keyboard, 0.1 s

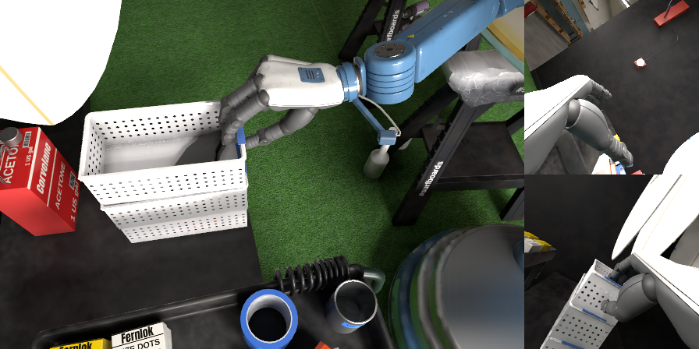R -30 549 403, -66 75 -12, -74 -67 -9, 27, tips 21 39 177, 34 91 178, 9 84 178, -14 59 83, -31 57 75. L 324 433 -124, -91 -14 40, 39 4 92, 136, tips 21 15 175, 30 -148 177, 6 -149 178, -18 -150 173, -40 -147 146. Camera 812, 2 86 51, 100 -2 0

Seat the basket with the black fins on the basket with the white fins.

R> d4 r16 w1 z20 thumb 1 -4 0 index 0 3 0 middle 0 3 0 little -1 1 -1
